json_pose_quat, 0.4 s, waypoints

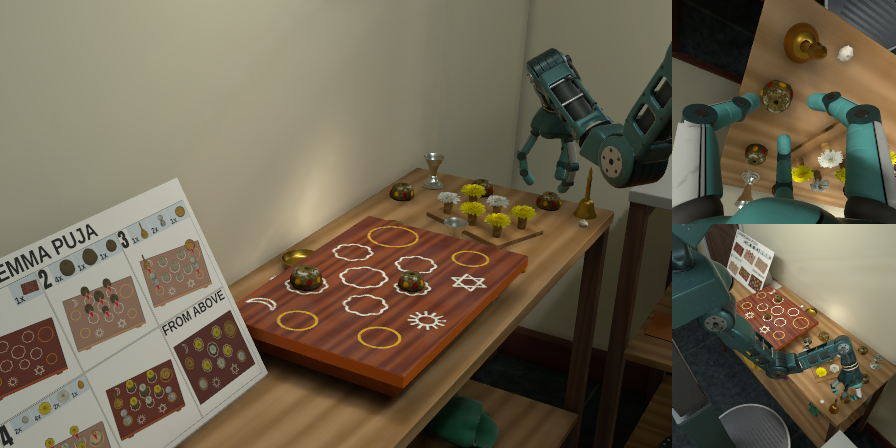R 413 -296 63, 0 1 -100, 9 100 1, 61, tips 0 -39 152, 33 19 153, -33 19 153. Base. Camera -167 1531 763, 46 -79 -40, -86 -51 3
{"arm": {"position": [0.413, -0.296, 0.063], "rotation": [0.001, -0.047, -0.999, -0.004], "gripper": 0.061, "thumb": [0.000, -0.039, 0.152], "index": [0.033, 0.019, 0.153], "middle": [-0.033, 0.019, 0.153]}, "base": [0.000, 0.000, 0.000]}

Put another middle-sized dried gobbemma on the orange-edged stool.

{"arm": {"position": [0.413, -0.306, 0.053], "rotation": [-0.001, -0.046, -0.999, 0.000], "thumb": [0.000, -0.038, 0.153], "index": [0.033, 0.020, 0.153]}}
